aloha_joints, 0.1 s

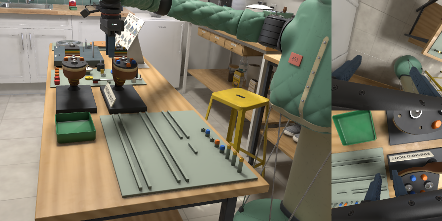R joints 102 52 -91 99 -82 96 52, 794 -301 1041, 0 0 -100, -6 -100 0, 25. L joints 4 110 11 113 115 -95 26, 564 563 1157, 0 0 -100, 0 -100 0, 110. Torso joints 564. Base. Camera 1142 788 1306, -44 -81 -39, -89 45 7
[0.069, 1.926, 0.192, 1.979, 2.000, -1.654, 0.449, 1.00, 1.784, 0.906, -1.594, 1.736, -1.426, 1.682, 0.899, 0.23, 0.564, 0.000, 0.000, 0.000]

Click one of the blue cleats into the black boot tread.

[0.069, 1.925, 0.191, 1.981, 1.998, -1.652, 0.450, 1.00, 1.775, 0.896, -1.591, 1.854, -1.419, 1.662, 0.978, 0.23, 0.565, 0.000, 0.000, 0.000]
